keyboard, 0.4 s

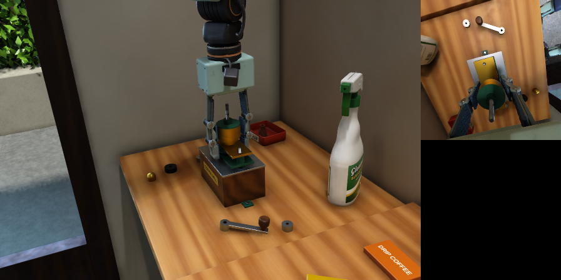R 12 367 747, 0 100 -1, -93 -1 -36, 53. Base. Camera 466, -3 43 90, 100 7 0

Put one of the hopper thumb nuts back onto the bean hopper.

> a1 r10 w1 z7
